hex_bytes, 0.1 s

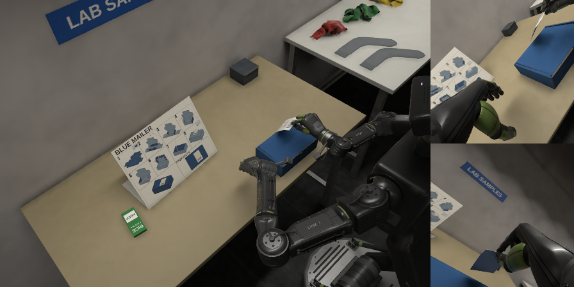R 258 1148 1086, -57 53 63, -35 -85 40, 0, tips 14 38 123, 18 48 125, 6 45 63, -11 43 56, -22 42 51. L 77 1217 869, -2 100 5, 37 5 -93, 75, tips 15 -2 125, 21 -92 126, 4 -91 126, -12 -92 122, -28 -94 108. Base. Camera 2186, -5 76 65, 100 7 0

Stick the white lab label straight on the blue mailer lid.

800800800800800800FE680080080080080080080080080080080080080080080080080080080080080047D95A71A7E680D7737E67F378D8007F37C68028007F37FF800800800
